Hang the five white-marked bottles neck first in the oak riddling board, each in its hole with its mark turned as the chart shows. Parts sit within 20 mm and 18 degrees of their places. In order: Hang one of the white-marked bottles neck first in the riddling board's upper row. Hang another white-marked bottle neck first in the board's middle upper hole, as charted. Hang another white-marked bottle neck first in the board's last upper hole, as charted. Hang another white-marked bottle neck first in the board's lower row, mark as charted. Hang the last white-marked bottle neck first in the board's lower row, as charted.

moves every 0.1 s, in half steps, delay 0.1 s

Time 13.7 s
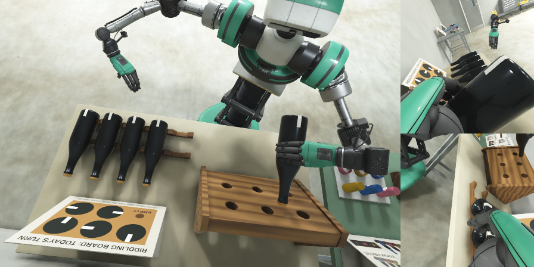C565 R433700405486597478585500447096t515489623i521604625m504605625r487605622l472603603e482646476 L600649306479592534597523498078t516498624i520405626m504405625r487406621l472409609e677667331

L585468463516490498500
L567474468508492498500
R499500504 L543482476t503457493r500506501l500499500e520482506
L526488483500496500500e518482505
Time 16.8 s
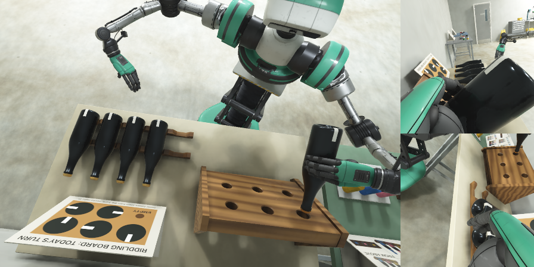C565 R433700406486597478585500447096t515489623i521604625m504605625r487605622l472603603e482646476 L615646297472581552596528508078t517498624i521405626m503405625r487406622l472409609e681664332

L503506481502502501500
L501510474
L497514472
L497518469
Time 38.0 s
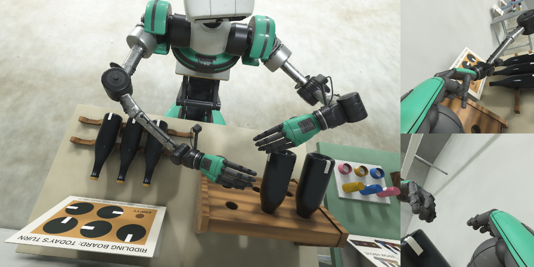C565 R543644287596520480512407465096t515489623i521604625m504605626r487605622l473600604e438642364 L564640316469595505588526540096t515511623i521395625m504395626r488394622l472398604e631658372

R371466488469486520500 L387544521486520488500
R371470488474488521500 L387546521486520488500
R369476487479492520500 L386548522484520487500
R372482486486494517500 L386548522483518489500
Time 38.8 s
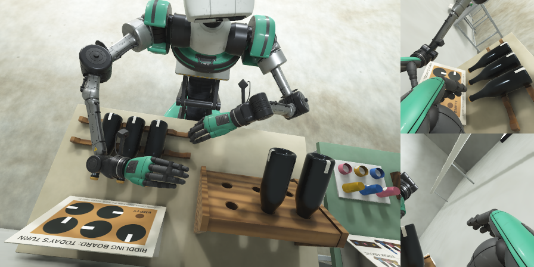C565 R493637283592536482535407491096t515489623i521604625m504605626r487605622l473600604e428633371 L516661325487599491599514508096t515511623i521395625m504395626r488394622l472398604e608664357

R484502499 L391558519482518491500
L393560520482516491500
R500500500 L396562519483514489500
L398568519487512491500
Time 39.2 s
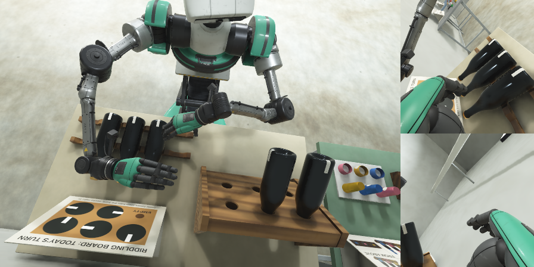C565 R490637282592536483535407491096t515489623i521604625m504605626r487605622l473600604e428633370 L493673329493598480600506494096t515511623i521395625m504395626r488394622l472398604e591665352

L402574516490508493500
L411578515493504496500
L432576512497500498500
L454570508498500499500
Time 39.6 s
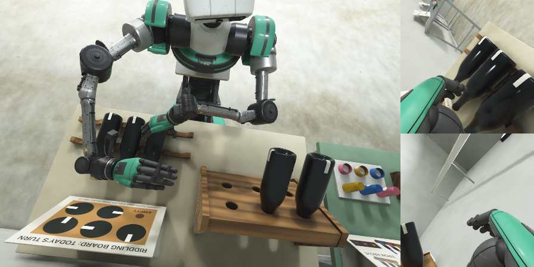C565 R490637282592536483535407491096t515489623i521604625m504605626r487605622l473600604e428633370 L473689333497597475599500489096t515511623i521395625m504395626r488394622l472398604e576669353

L476554503
L492536502
L500516500
hold
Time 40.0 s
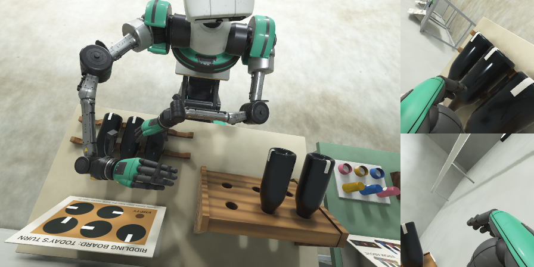C565 R490637282592536483535407491096t515489623i521604625m504605626r487605622l473600604e428633370 L469699334497597474599500489096t515511623i521395625m504395626r488394622l472398604e574673354

hold
hold
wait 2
R501500498
R502502497
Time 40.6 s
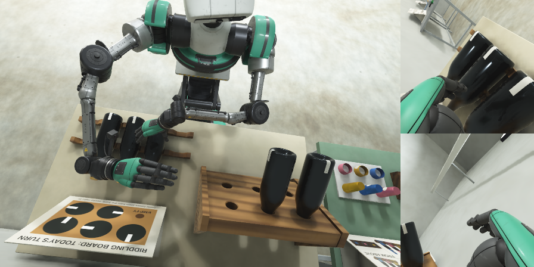C565 R490637282592536483535407491096t515489623i521604625m504605626r487605622l473600604e429633370 L469699334497597474599500489096t515511623i521395625m504395626r488394622l472398604e574673354

hold
R502500501
hold
L500500500
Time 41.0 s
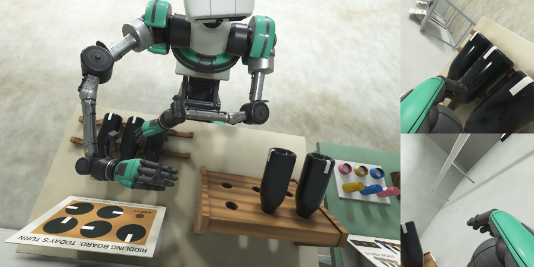C565 R490638282592536483535407491096t515489623i521604625m504605626r487605622l473600604e429633370 L469699334497597474599500489096t515511623i521395625m504395626r488394622l472398604e574673354

L500510500
L500522500
L502540501e508512506
L502554501e512518508
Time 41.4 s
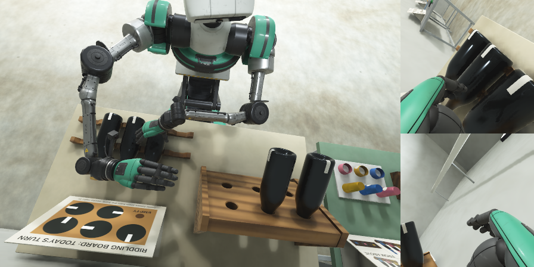C565 R490638282592536483535407491096t515489623i521604625m504605626r487605622l473600604e429633370 L469704334497597474599500489096t515511623i521395625m504395626r488394622l472398604e575674355

L502562501499500502500e509524511
L502562501
L502554501
L501544503
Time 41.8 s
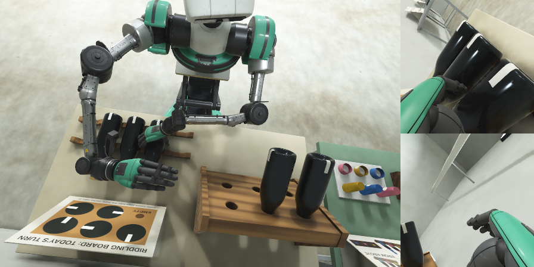C565 R490638282592536483535407491096t515489623i521604625m504605626r487605622l473600604e429633370 L469717334497596474599500489096t515511623i521395625m504395626r488394622l472398604e576679357

L501530503
L500518500
L500508500
hold
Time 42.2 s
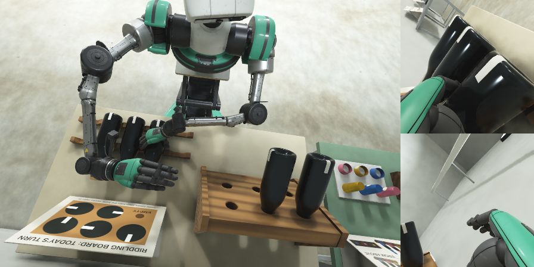C565 R490638282592536483535407491096t515489623i521604625m504605626r487605622l473600604e429633370 L469721334496596474599501489096t515511623i521394624m504396626r488394622l472398604e577681358

hold
L500504500t500491501i500501500m500504499r500505500l500504502
Li501500500
L501506498t500492501i501500500m500504500r500504500l500504502
Lt500495500i500499500m500506500r500504500l500505502
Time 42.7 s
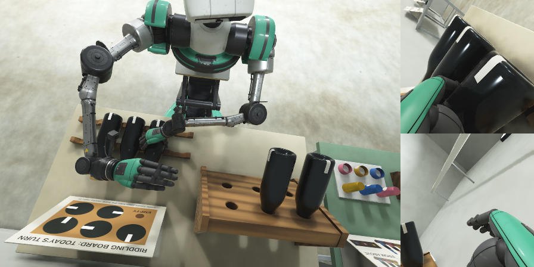C565 R490638282592536483535407491096t515489623i521604625m504605626r487605622l473600604e429633370 L469722334496596474599501489090t515502624i521394624m504400625r488399622l473404606e576681359

Lt500501500r500505500l500505502
L503504499t500501500m500505500l500505502
Lt500492500i500504501m500501500l499497499
L503504499t500474500i500511503m500504500l500496498
Lt501462497i500518504m500509500
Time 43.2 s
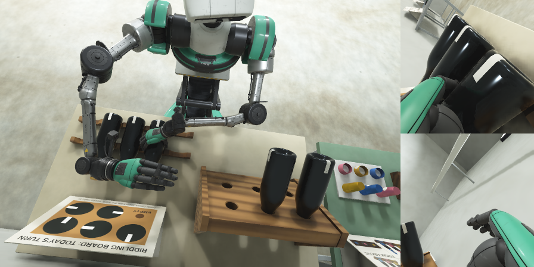C565 R490638282592536483535407491096t515489623i521604625m504605626r487605622l473600604e429633370 L469722334496596474599501488085t515500624i521396625m504404625r488403622l472405607e577682359

Lt502461496i500518504m500512500r500507501l501500500
Lt502460494i500520504m500515499l500505502
hold
L501500498m500513499
L502494501t502459494l500502501
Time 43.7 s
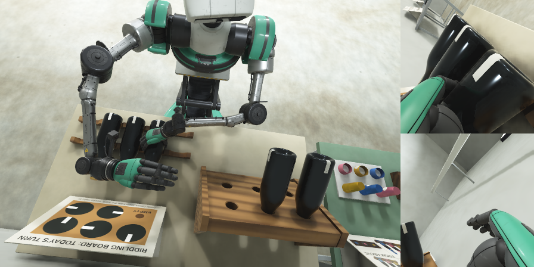C565 R490638282592536483535407491096t515489623i521604625m504605626r487605622l473600604e429633370 L469722334496596474599501488081t515498624i521398625m504406625r488405622l473406608e577682359

L501484506
L503464509
L506442513
L512414515501500503500i499520503r500504500l499500500
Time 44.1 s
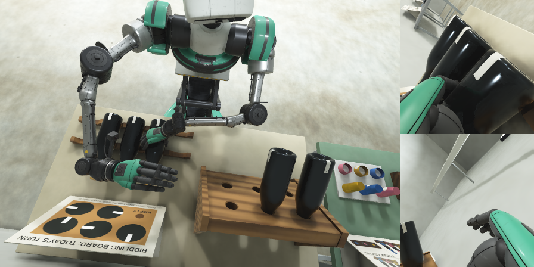C565 R490638281592536483535407491096t515489623i521604625m504605626r487605622l473600604e429633370 L470718335497597474599500489081t517498624i521399625m504406625r488405622l473407608e577680358

L522392514505500503500
L533378508514500512500
L546376500522500522500
L558380493527498532500
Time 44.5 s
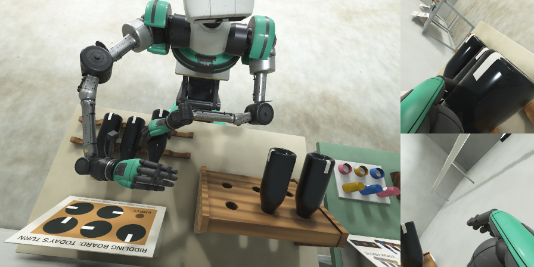C565 R490638282592536483535407491096t515489623i521604625m504605626r487605622l473600604e429633370 L476697337489598483599509489080t518498624i520401626m504406625r488405622l472407608e584676356

L563384489530496544500
L562394486530492552500e576522530
L559406484528490552500t500458494i500516503l501499500e570530540
L556416485526486554500e558538546
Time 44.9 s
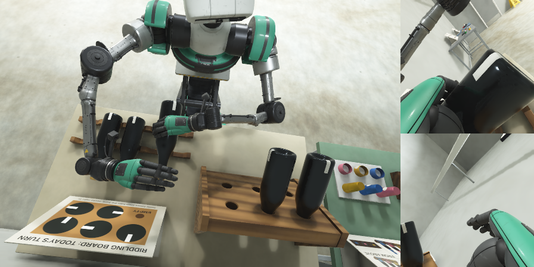C565 R490638282592536483535407491096t515489623i521604625m504605626r487605622l473600604e429633370 L488677335457590502590543499080t517499624i520401626m504406625r487405622l472407608e600681362

L554422483525484556500e551544553
L554428483524482554500e543544555
L556430485525480553500e534542557
L556434485526478551500e526542558
